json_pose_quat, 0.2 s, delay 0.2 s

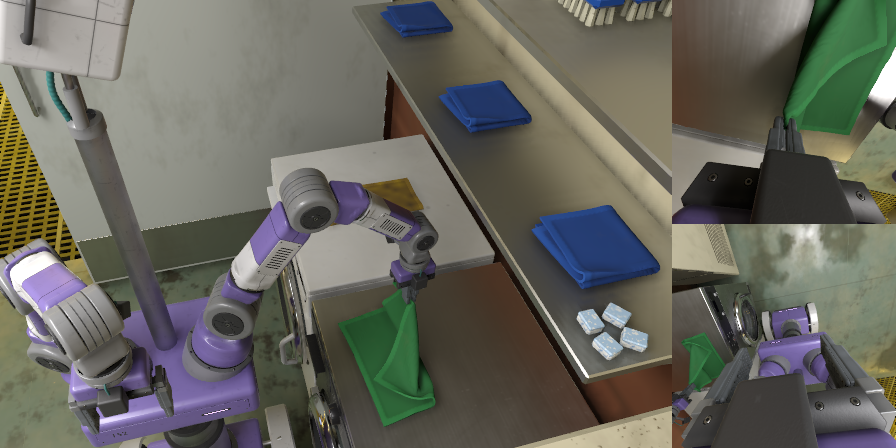R 363 9 1302, 0 0 -100, 0 -100 0, 94. L 13 589 959, 0 0 -100, 11 -99 0, 4. Camera 835 198 2091, -69 17 -70, 25 97 0
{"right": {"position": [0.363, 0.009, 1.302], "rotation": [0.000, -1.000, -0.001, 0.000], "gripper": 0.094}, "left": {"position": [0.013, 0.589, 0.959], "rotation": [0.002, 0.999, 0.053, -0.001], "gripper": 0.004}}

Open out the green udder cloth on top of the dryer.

{"left": {"position": [0.011, 0.663, 0.929], "rotation": [0.001, 0.999, 0.045, 0.000], "gripper": 0.003}}
